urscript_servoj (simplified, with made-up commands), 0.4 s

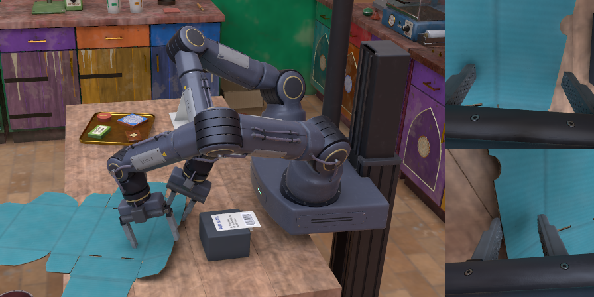R joints -18 68 32 104 -91 62 35, 412 67 37, 37 -10 -92, 89 -24 38, 42. L joints 19 63 35 84 -55 76 -66, 476 182 31, -29 8 -95, -92 25 30, 105. Torso joints 539. Base. Camera 524 1492 923, -15 -89 -44, -99 15 2
right: servoj([-0.3224, 1.1940, 0.5528, 1.8227, -1.5897, 1.0784, 0.6191])
right: rq_move(157)
left: servoj([0.3345, 1.0941, 0.6068, 1.4615, -0.9612, 1.3197, -1.1439])
left: rq_move(11)
set_torso([0.539])
set_base([0.000, 0.000, 0.0000])

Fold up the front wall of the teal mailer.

right: servoj([-0.3090, 1.1623, 0.5746, 1.8111, -1.5821, 1.1081, 0.5802])
right: rq_move(211)
left: servoj([0.3133, 1.1534, 0.5869, 1.3738, -0.9264, 1.4119, -1.1855])
left: rq_move(6)
set_base([0.000, 0.000, 0.0002])
